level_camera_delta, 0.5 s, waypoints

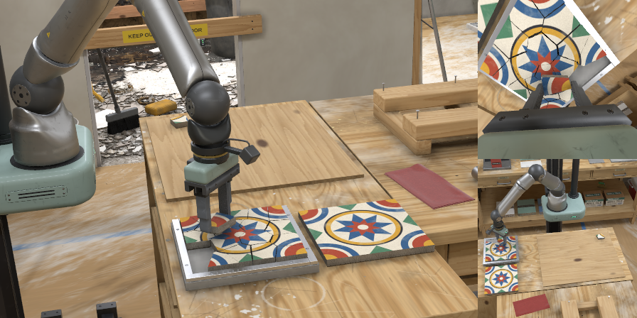R -77 653 1310, 0 100 0, -52 0 -85, 54. Base. Camera 723, -2 38 92, 100 5 0

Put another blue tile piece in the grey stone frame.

R468503411500443500489 B500500500
